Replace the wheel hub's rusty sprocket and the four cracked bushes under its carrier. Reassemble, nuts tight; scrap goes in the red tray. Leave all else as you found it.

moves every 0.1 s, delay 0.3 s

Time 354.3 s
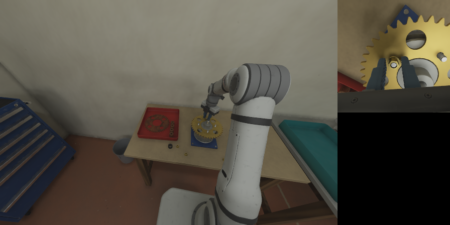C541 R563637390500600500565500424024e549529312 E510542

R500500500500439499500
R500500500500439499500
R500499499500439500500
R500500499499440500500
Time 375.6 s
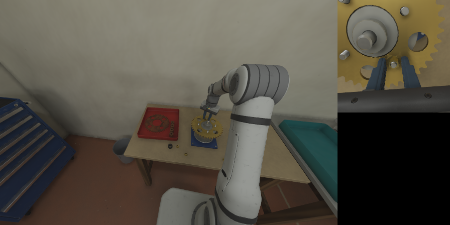C541 R563637390500600500421500561024e549529312 E510542

R500500500500518500500
R500501500500530500500
R500501500500542500500
R500501500500550500500
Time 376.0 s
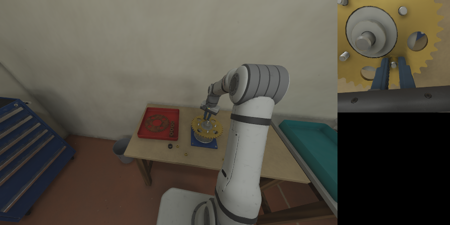C541 R563637390500600500424500565014e550529312 E510542

R500501500500554500500
R500501500500556500500
R500501500500556500500
R500501500500553500500
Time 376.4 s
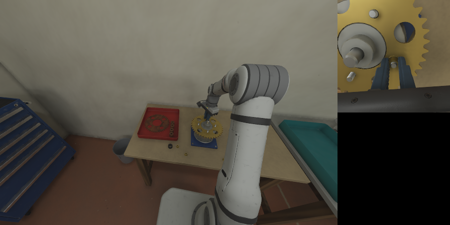C541 R563637390500600500463500593014e549529313 E510542

R500501500500540500500
R500501500500527500500
R500501500500520500500
R500501500500518500500
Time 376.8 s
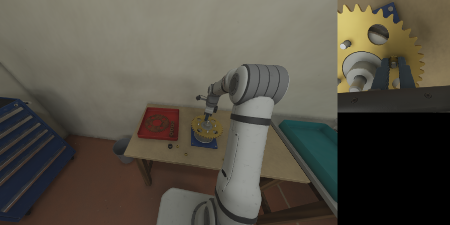C541 R563638390500600500542500591014e549529312 E510542

R500501500500518500500
R500501500500521500500
R500501500501533500500
R500501500501547500500
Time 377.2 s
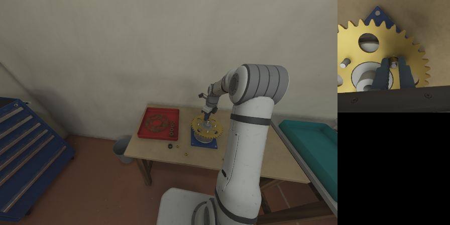C541 R563638390500600500575500567014e549529312 E510542

R500501500500554500500
R500501500500555500500
R500501500500555500500
R500501500500556501500
